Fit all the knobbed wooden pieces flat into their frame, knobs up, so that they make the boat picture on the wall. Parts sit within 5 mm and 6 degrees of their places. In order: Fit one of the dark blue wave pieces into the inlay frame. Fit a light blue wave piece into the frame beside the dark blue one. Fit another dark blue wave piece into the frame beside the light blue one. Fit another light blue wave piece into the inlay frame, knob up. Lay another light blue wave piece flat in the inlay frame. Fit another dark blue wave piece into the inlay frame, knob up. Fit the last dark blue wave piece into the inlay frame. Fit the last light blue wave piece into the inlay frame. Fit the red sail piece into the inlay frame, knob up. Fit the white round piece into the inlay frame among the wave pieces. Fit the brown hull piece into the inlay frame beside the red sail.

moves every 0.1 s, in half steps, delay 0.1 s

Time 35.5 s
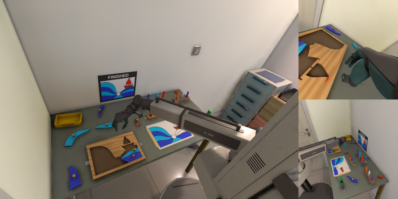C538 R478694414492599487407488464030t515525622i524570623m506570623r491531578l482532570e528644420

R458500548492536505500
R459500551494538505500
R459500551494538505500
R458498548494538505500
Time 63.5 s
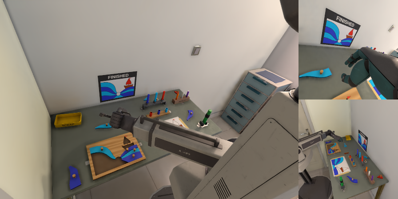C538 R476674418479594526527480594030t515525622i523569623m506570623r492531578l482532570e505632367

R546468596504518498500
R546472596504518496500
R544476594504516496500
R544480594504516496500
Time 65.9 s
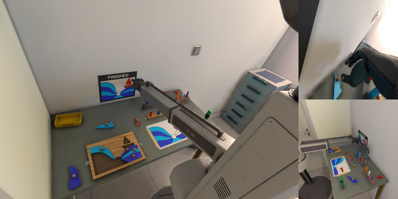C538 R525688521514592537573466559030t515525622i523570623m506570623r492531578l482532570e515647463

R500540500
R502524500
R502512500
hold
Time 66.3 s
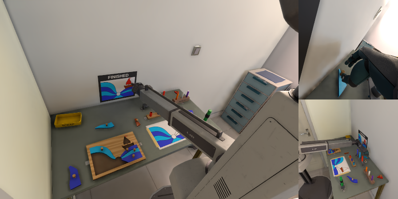C538 R525696521513592537573466559030t515525622i523570623m506570623r492531578l482532570e515655464

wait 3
R506508505t500501500i500496499m500497499
R509518511t500505500i500492499m500494499
R511526513i500494500m500494500
R509528511t500504500
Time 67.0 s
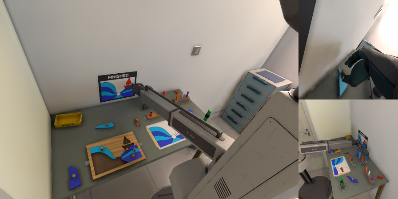C538 R525698522513592537573466559025t515526622i523566623m506568623r492531578l482532570e515657464

R507524507t500504500i500497500m500496500
R506516503t500504500i500496499m500495500
R502508500t500504500i500495499m500495500
R502504500t500504500m500495500
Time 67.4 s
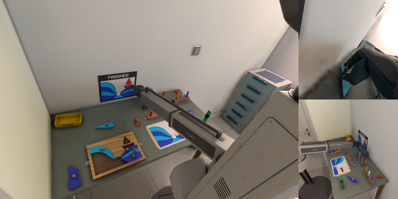C538 R527703524513592537573466559014t515532622i523561622m506562623r492531578l482532570e516662466

Rt499504500i501500500m500495500
R502502502t499499500i500498500m500499500
Ri500497500
Ri500499500
Rt500502499m500498499
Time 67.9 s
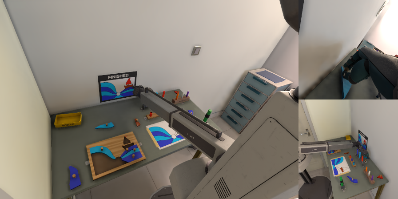C538 R527704524513592537573466559010t515533622i524557622m507558623r492531578l482532570e516663466

Rt501507498i499499499m500496498r500499498l501500499
Rr500499496l501499496
Rt500506499
Ri500498500r500499496l501499496
R502498500r500499496l501500497
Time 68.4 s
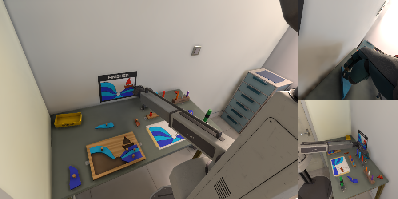C538 R527704524513592537573466559008t515535622i523558621m507558623r492531575l482531567e516663466

R502494500m499496499r500499496l501500497
R502486500r500499496l501500497
R502476500r500499496
R502464500t500506498
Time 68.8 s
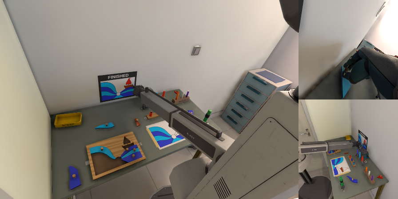C538 R527703524513592537573466559007t515535622i524557622m506557623r492530571l483531563e516661466

R500458502
R500472502
hold
R502500500
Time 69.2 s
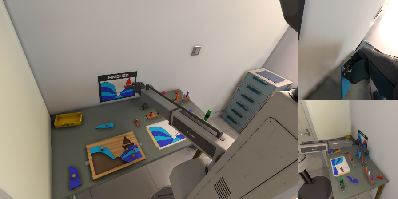C538 R527696524513592537573466559007t515535622i524557622m506557623r492529569l483531562e516655466

R502500500
hold
hold
R502486500
R500472498498498502500
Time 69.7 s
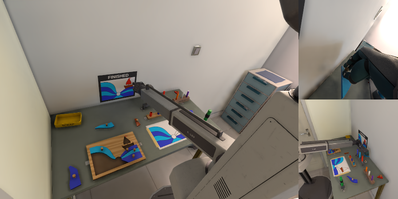C538 R527696524513592537573466559007t515535622i524557622m506557623r492529569l483531562e516655466

R497450486498492502500
R492430473500484500500
R486418457500474500500
R481418444500468500500
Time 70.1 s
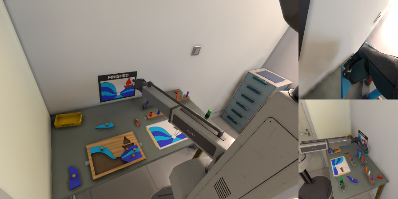C538 R525684520510592537568467565007t515535622i524557622m506557623r492529569l483531562e518646461

R479418438500466500500
R477420438500464500500
R479434438498464500500
R479452438498464500500t499505498r499501498l501500500
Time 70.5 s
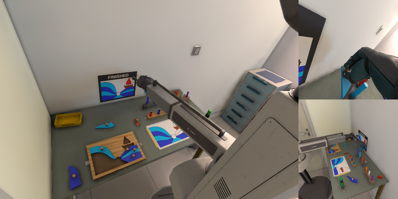C538 R520667506501592538550466580007t515535622i524557622m506557623r492529569l483531562e523631445

R477476438500462500500
R477498440500462502500
R479512440498464502500
R479520438498464500500
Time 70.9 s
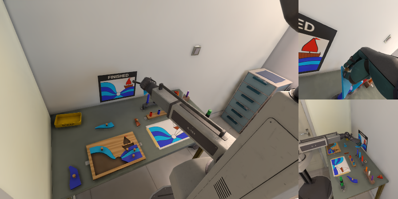C538 R514663493491593537526467591007t514535622i524557622m506557623r492530569l483531561e530626430

R479530438498464500500
R477538440500464502500
R477548440498464502500
R479556440498464500500
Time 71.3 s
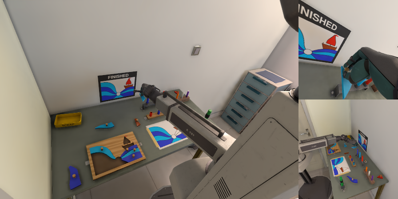C538 R509670479482593533502467594007t514535622i524557622m506557623r492530569l483531561e537630418

R479562440498462500500
R477566440498462502500
R479566442498464502500
R481564446498468500500
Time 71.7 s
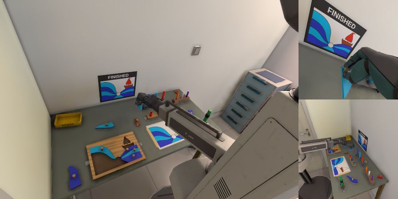C538 R504683466474593527476467591007t514535622i524557622m506557623r492530569l483531561e542640410

R487550461498476500500
R492534477498486500500
R497516492498492500500
hold
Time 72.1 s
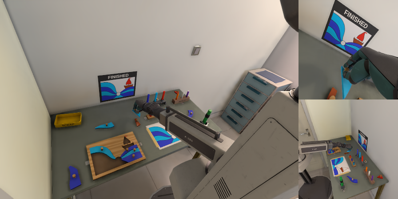C538 R501692458471593523463467587007t514535622i524557622m506557623r492530569l483531561e545648405

hold
hold
B496500500
B485500500
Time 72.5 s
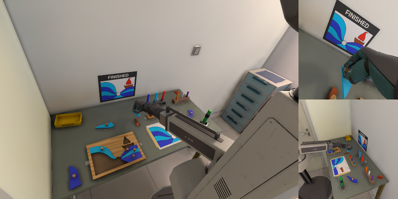C538 R501692458471593522462468587007t514535622i524557622m506557623r492530569l483531561e545649406

B469500500
B455500500
B446500501
B444499501
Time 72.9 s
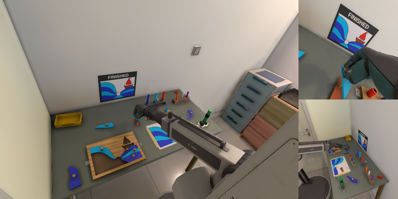C538 R503692444471593522462468587007t514535622i524557622m506557623r492530569l483531561e547649394

B448499501
B457500500
B469500500
B485500500
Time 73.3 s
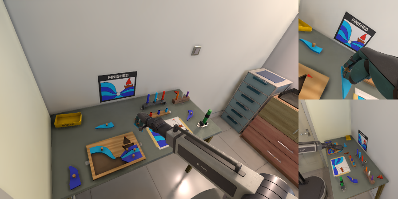C538 R507692423471593522462467587007t514535622i524557622m506557623r492530569l483531561e551649373

hold
hold
hold
hold
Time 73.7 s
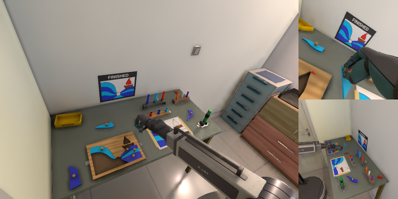C538 R507692422471593522462468587007t514535622i524557622m506557623r492530569l483531561e552649370

hold
hold
hold
R497500492500494500500
R492500479500486500500
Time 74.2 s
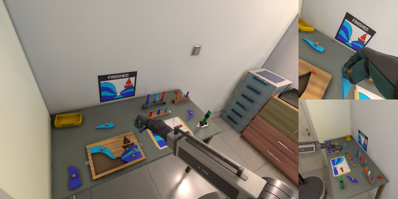C538 R507692422471593522462468587007t514535622i524557622m506557623r492530569l483531561e552649369

R485500461500476500500
R481500446498468500500
R476498436498462500500
R474498433500458502500t501506498i499498499m500497499r500500498
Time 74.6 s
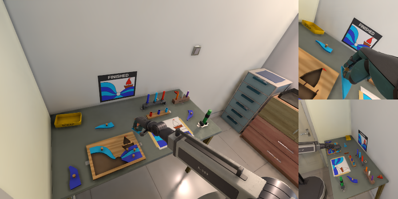C538 R504692414468593517449468580007t514535622i524557622m506557623r492530569l483531561e553648366

R472498431500458502500
R472498431500458502500
R472498431498458500500
R472498431498458500500
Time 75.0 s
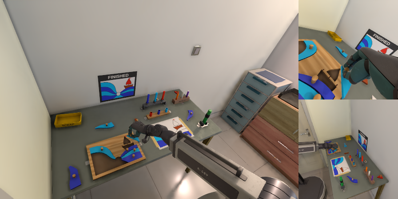C538 R498692399465593508428468561007t515535622i523557621m506557623r492530568l483531561e554648362

R474498433498458500500
R474500431498458502500
R474500431498458502500
R472500431498458500500
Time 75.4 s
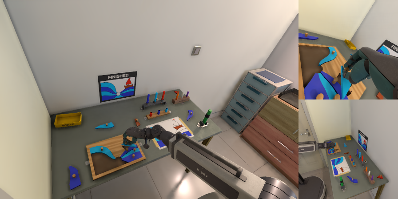C538 R493692384464593497413468538007t515535622i523557621m506557623r492529568l483531561e552648360

R472498433498458500500
R474498433498458500500
R474500431500458500500
R476500436500460500500
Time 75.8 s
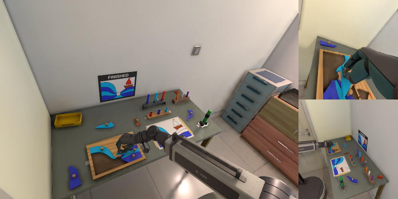C538 R487692369467594487406468510007t515535622i523557621m506557623r492529568l483531561e547648359

R478504448498468500500
R485512465498478500500
R494526481498488500500t500505499
R501534494
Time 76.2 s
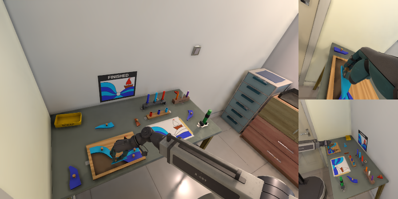C538 R482693357471594480406469488007t515535622i523557621m506557623r492530568l483531561e540649358

R502532500498498500500
R502524502
hold
hold
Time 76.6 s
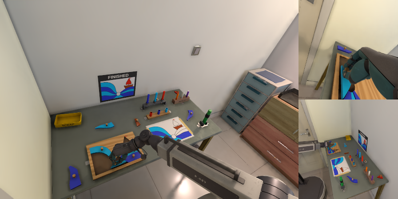C538 R482699356472594479406469486007t515535622i523557621m506557623r492530568l483531561e540654358

hold
R500502500506504499500
R500506500510506497500
R502508500
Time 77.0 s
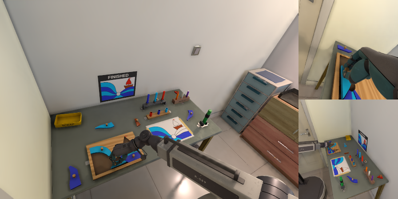C538 R482700356472594481406469487007t515535622i523557621m506557623r492530568l483531561e540654357

R502510502502502500500
R502510502
R502508502
R504504502
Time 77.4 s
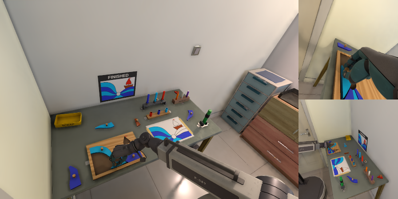C538 R482702356472595484405470488007t515535622i523557621m506557623r492530568l483531561e540655356

R508500501
R510498501
R510500501t499505498i500498500
R510500503
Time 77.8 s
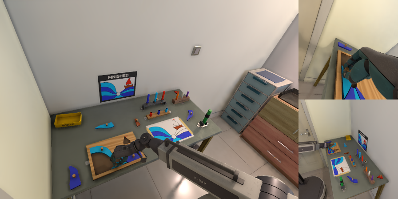C538 R483703356472595484405470488007t515535622i523557621m506557623r492530568l483531561e541656355

R510500503
hold
hold
hold
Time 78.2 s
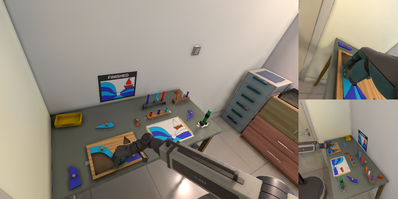C538 R484703356472595484405470488007t514535622i523557622m506557623r492530568l483531561e542656355

Rt500502499i500499500m500498499r500500499
R502498502t500499500i499500500m500499500r500500499l500500499
Ri500501500m500501500r499500500l499500500
Rr499500500l500500501
R502496502t500499500i500502501m500502500r500500501l501500501
Rm500502500r501500500l501500500
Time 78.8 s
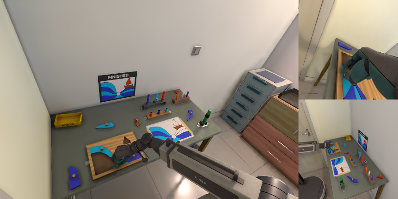C538 R485703356472595484405470488009t515534622i523558622m506559624r491529569l482531561e542656355

R500492502t500495500i500505501m500506500l501500500
R500488502t500492500i500509501m500509499r500501503l500500504
R502478500t500492500i501512501m500510499r499502505l500501506
R500470500
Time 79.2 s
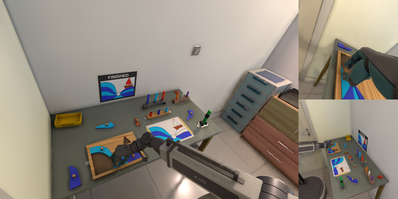C538 R484701356472595484405470488022t514528622i523565623m506566623r492530571l482530563e542654355

R492468499t501498500i500503500m500503500r499501503l500502504
R480470494496502498500r500500502l500501502
R455482486492504497500r500500502l500501502
R428494476490504495500r500500502l500501502
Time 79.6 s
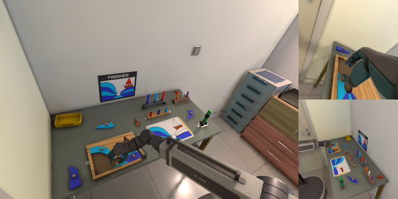C538 R481694355473595483405471489031t515524622i523570623m506571623r492531576l482532567e541649355

R408498470486504495500
R402498467484506495500r500500501l500500502
R400500467486506495500r500500501
R398500467486506495500
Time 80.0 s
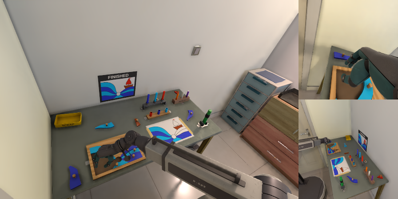C538 R462694348477594475403475495031t515524622i523570623m506571623r492531578l482532569e524649352

R400500467486506495500l501500501
R404500468487506493500
R424506475488504495500
R447512483492504497500
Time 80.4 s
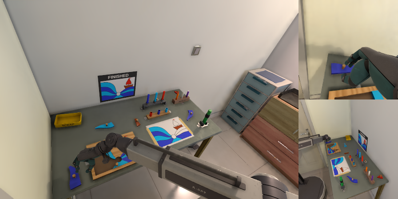C538 R441694340481592467402480501031t515525622i523570623m506571623r492532578l482532570e503649349

R475512492
R492510499
hold
hold
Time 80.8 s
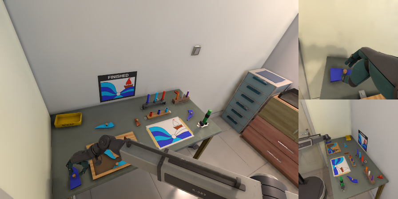C538 R436697338481592465402481503031t515525622i523570623m506571623r492532578l482532570e495652348

R502500502498500500500
hold
hold
R494506501t500502500i500495500m500498500
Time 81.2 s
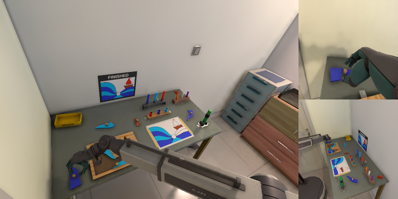C538 R436697338481592464402481503031t515525622i523570623m506571623r492532578l482532570e495652348

R488516501500500502500t500505500i500491499m500495500
R486524501i500491499
R490526501t500504500i500493499m500495500
R494524501t500504500m500495500
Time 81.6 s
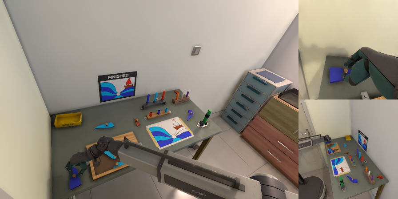C538 R434701338481591464402480503020t515529622i523561623m506566623r492532578l482532570e493655348

R498518502t500504500i500496499m500495500
R500508502t500504500i500496499m500495500
R502502502t500505500m500495500
R502500502t500505500i501500500m500495500
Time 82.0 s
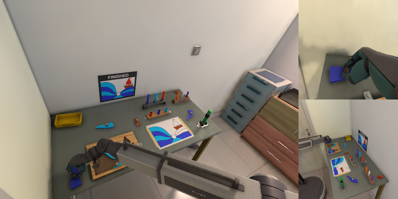C538 R433704338481591464402480503010t515533622i524557622m506560623r492532578l482532570e492659349

R502502502t499500500i500502501m500495500
Rt500502499i500501500m500499499
Rt500506497i499498499m500498498r500499497l500500499
Rt500507497r500499496l501499496
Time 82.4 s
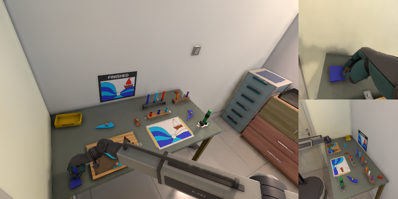C538 R433705338481591464402480503008t515535622i524558622m506557623r492532578l482532570e492659349

Rt500505499r500499496
Rr500499496l501499496
Ri500498500m500497499r500499496l501500497
R500496502r500499496l501500497
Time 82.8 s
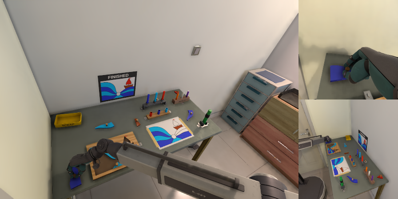C538 R433705338481591464402480503006t515536622i524557621m506558622r492530574l483531565e492659349

R502488502r500499496
R502476502r500499496l501500498
R502462502
R502456502t500505498r500500497
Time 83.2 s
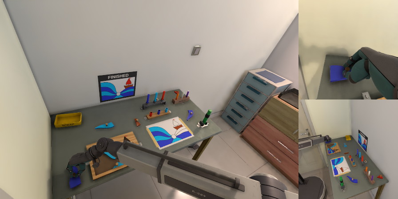C538 R433701338481591464402480503006t515536622i524557622m506558623r492529570l483531562e493657348

R502468502
hold
R500498502500500500500
hold
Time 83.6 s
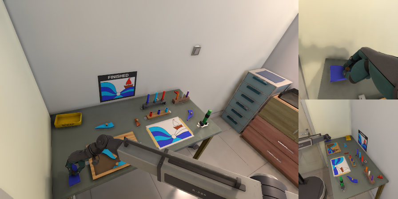C538 R433696338481591464402480503006t515536622i524557622m506558623r492529569l483531561e493652348

R502496502
R502488502
R504480502500502500500
R510480505500510500500
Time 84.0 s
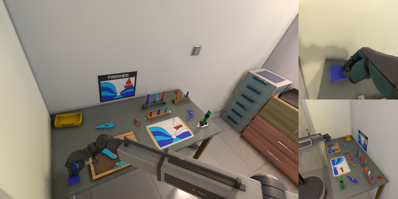C538 R433695338481591465402480503006t515536622i524557622m506558623r492529569l483531561e493651348

R515484507500520500500
R523490510500530500500
R529496511500536500500
R533498513500540500500
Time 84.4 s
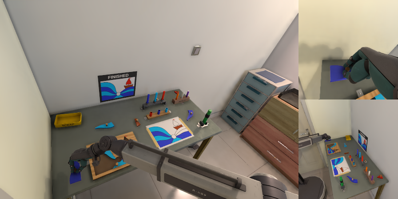C538 R436692340475592468404481519006t515536622i524557622m506558623r492529569l483531561e498648345

R533498513500540498500
R531500513500540498500
R531502513500542498500
R531500513500542498500
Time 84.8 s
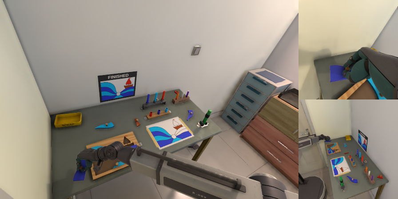C538 R443692342468592476413481546006t515536622i524557622m506558623r492529569l483531561e507647336

R533500513500540498500
R533500513500540498500
R531500513500540498500
R531500515500542500500
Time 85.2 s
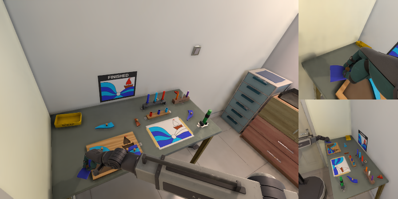C538 R449692345463592486430483570006t515536622i524557622m506558623r492529569l483531561e513647328

R531500515500542500500
R531500515500542498500
R531498513500542498500
R531498515500542498500
